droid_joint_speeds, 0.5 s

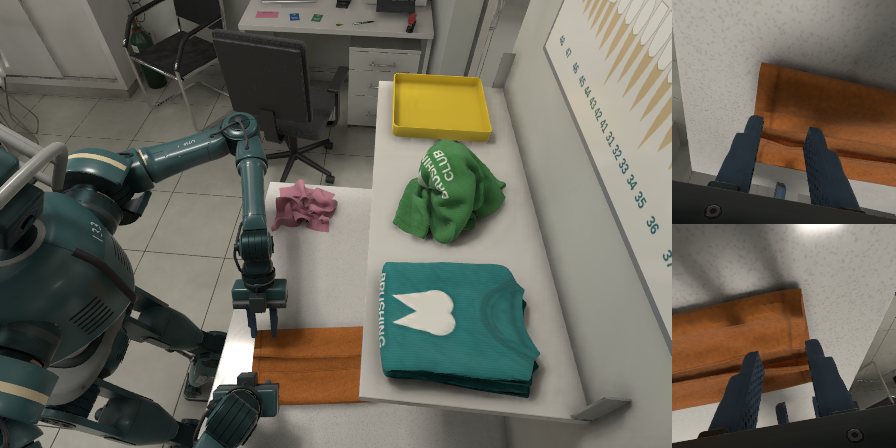R joints 50 44 -45 113 -92 89 -37, 407 -119 968, -4 49 -87, -100 -8 0, 34. L joints 93 35 -100 114 -87 52 -9, 401 2 965, 4 -49 -87, 100 7 0, 33. Torso joints 406. Base. Camera 583 -357 1813, -4 62 -78, 100 6 0

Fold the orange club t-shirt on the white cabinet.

[-0.08, -0.01, -0.05, -0.05, -0.08, -0.09, -0.08, 0.69, -0.09, -0.03, -0.05, -0.03, -0.11, -0.07, 0.01, 0.70, 0.000, 0.000, 0.000, 0.000]
